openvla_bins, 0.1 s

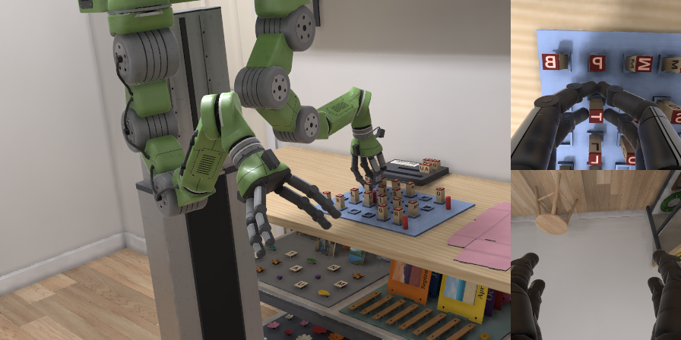R 71 100 1181, 52 79 -34, 77 -25 58, 126, tips 18 -74 147, 18 74 147, -18 74 147, -18 -74 147. L 350 31 2131, 23 90 38, 66 15 -74, 0, tips 18 7 147, 18 -6 147, -18 -15 147, -18 17 147. Base. Camera 1518, -10 -95 -28

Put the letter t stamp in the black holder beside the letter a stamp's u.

128 128 128 128 128 128 255 128 128 128 128 128 128 128 128 128 128 128 128 128 127 127 128 128 128 0 128 128 128 128 128 128 128 128 128 128 127 128 128 128 128
